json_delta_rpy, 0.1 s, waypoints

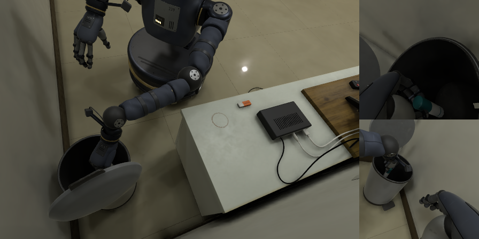R 487 -92 534, 0 0 -100, 100 0 0, 96, tips 15 -12 123, 21 106 124, 4 106 125, -13 107 122, -28 104 102. L 769 87 317, -2 6 -100, -100 7 2, 16, tips 15 -31 124, 21 -64 126, 4 -59 125, -12 -56 122, -27 -58 110. Camera 883 344 1050, -49 -10 -86, -41 90 13

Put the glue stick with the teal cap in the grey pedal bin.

{"right": {"position": {"x": 0.4, "y": 0.4, "z": -0.5}}, "left": {"position": {"x": 3.7, "y": -9.9, "z": -58.1}, "rotation": {"roll": -0.1, "pitch": -0.1, "yaw": -0.5}, "grip": 0.01, "thumb": {"thumb_x": 1.2, "thumb_y": -15.5, "thumb_z": -5.0}, "index": {"index_x": -0.6, "index_y": 11.5, "index_z": -3.7}, "middle": {"middle_x": 0.0, "middle_y": 3.8, "middle_z": -1.2}, "little": {"little_x": 0.0, "little_y": -0.6, "little_z": 0.0}}}
